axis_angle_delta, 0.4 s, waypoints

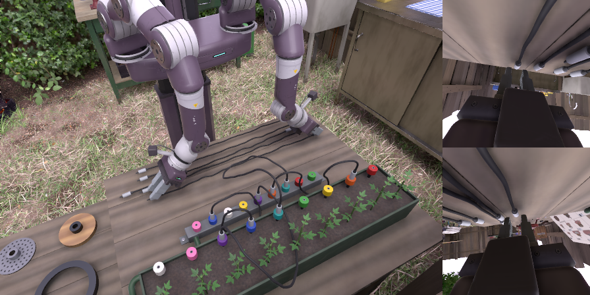R 365 -272 33, 0 -73 -68, 100 0 0, 22. L 367 347 34, -1 73 -68, -100 0 1, 22. Base. Camera 920 -247 706, -66 25 -70, 42 91 -6

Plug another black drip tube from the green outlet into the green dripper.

right position: 0.0 -0.2 -1.4; rotation: 0.32 -0.75 0.57 0.1
left position: 0.0 0.2 -1.5; rotation: -0.02 -0.78 -0.62 0.2
base: 0.0 0.0 0.0
